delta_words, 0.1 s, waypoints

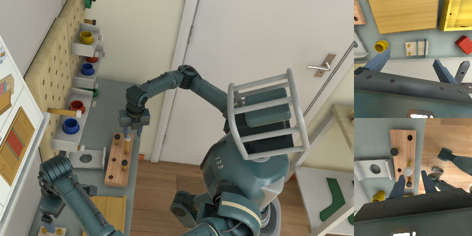R 1 970 810, 0 100 0, 97 0 25, 41. L -168 890 430, 0 100 0, -28 0 -96, 110. Base. Camera 1133, 13 72 68, 98 -18 0

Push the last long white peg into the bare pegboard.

R left 10 down 5 tipaway 0 L left 1 away 1 B500500500
